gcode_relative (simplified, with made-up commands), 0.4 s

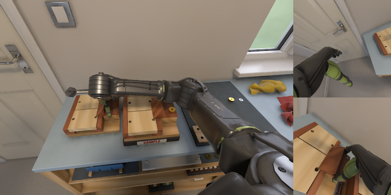R 546 -77 72, 2 -2 -100, 94 -34 2, 95, tips 15 -8 124, 24 102 125, 6 102 125, -10 43 56, -22 42 51. L 479 331 318, 0 -1 -100, -100 0 0, 96, tips 15 12 123, 21 -106 124, 4 -106 125, -13 -107 122, -28 -104 102. Base. Camera 96 -35 517, 65 -33 -69, -45 -89 0

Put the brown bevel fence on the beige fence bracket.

T1 G91 G1 X-0.3 Y-0.7 Z-6.3 A0.0 B0.0 C0.0 S80.2
T2 G91 G1 X-0.4 Y0.2 Z0.1
